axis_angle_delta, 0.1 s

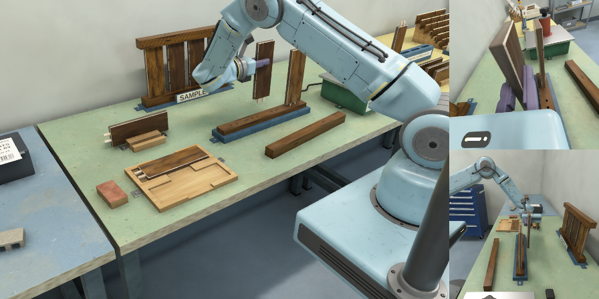R 628 -81 192, 0 -100 0, -100 0 0, 11. Base. Camera -206 688 592, 67 -51 -53, -59 -81 2

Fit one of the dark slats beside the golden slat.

position: -2.2 -1.3 -0.5; rotation: -0.98 0.09 -0.19 0.3; gripper: 0.0
base: 0.0 0.0 0.0
